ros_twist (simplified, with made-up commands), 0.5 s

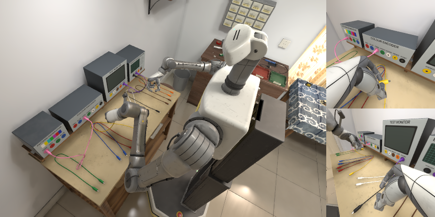R 487 -269 878, -34 40 -85, 83 55 -7, 6, tips 17 35 123, 18 67 124, 7 47 80, -11 43 71. L 572 60 888, 28 -49 -82, -66 -72 20, 0, tips 18 -40 122, 19 -61 124, 7 -49 68, -11 -46 60. Base. Camera 97 532 1744, 22 -61 -76, -87 -48 13

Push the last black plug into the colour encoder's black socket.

right_twist: {linear: {x: -0.100, y: 0.059, z: -0.132}, angular: {x: 0.19, y: 0.13, z: 1.59}}
right_gripper: {position: 0.005}
right_thumb: {thumb_x: 0.000, thumb_y: 0.000, thumb_z: 0.000}
right_index: {index_x: 0.000, index_y: 0.000, index_z: 0.000}
right_middle: {middle_x: 0.000, middle_y: 0.000, middle_z: 0.000}
right_ring: {ring_x: 0.000, ring_y: 0.000, ring_z: 0.000}
left_twist: {linear: {x: 0.149, y: 0.008, z: -0.013}, angular: {x: 0.15, y: -0.19, z: 1.36}}
left_gripper: {position: 0.000}
left_thumb: {thumb_x: 0.000, thumb_y: 0.000, thumb_z: 0.000}
left_index: {index_x: 0.000, index_y: 0.000, index_z: 0.000}
left_middle: {middle_x: 0.000, middle_y: 0.000, middle_z: 0.000}
left_ring: {ring_x: 0.000, ring_y: 0.000, ring_z: 0.000}
cmd_vel: {linear: {x: 0.000, y: 0.000}, angular: {z: 0.000}}
